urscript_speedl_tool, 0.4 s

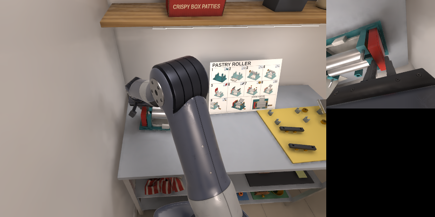R -98 597 585, 3 91 42, -100 1 6, 25. Base. Head -3 46. Camera 718, 0 72 69, 100 0 0

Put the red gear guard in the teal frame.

speedl(in_tool([0.001, 0.000, 0.000, 0.00, -0.02, 0.00]), a=5)
rq_move(162)
set_base([0.000, 0.000, 0.000])
set_head([0.00, 0.00])
